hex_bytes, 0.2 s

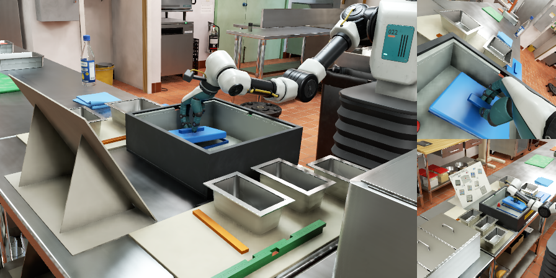R -34 424 1224, 0 99 -12, -64 9 76, 12, tips 15 34 124, 24 61 125, 6 61 125, -11 43 56, -22 42 51. Base. Camera 1395, 2 35 94, 100 -4 0

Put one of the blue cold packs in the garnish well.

7F880E82F800800800FF1800800800800800800800800800800800800800800800800800800
